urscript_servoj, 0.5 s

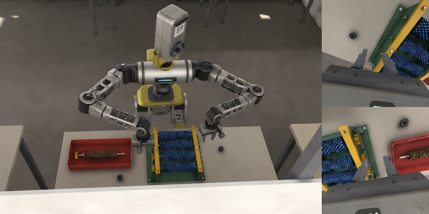R joints 102 39 -106 110 -84 79 -110, 411 -138 953, 0 1 -100, -3 -100 -1, 44. L joints 79 58 -78 124 86 -95 77, 360 212 954, 0 0 -100, 21 -98 0, 44. Torso joints 416. Base. Camera 1327 -186 2346, -65 9 -75, 10 99 3
servoj([1.7789, 0.6835, -1.8511, 1.9113, -1.4611, 1.3751, -1.9174]) # right
rq_move(152) # right
servoj([1.3704, 1.0126, -1.3682, 2.1643, 1.5016, -1.6554, 1.3485]) # left
rq_move(152) # left
set_torso([0.416])
set_base([0.000, 0.000, 0.0000])

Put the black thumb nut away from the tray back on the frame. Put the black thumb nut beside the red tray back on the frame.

servoj([1.7712, 0.8685, -1.8908, 1.6863, -1.4569, 1.3926, -2.3249]) # right
servoj([1.3104, 1.3132, -1.3389, 2.1965, 1.5076, -1.5918, 1.4579]) # left
set_torso([0.415])
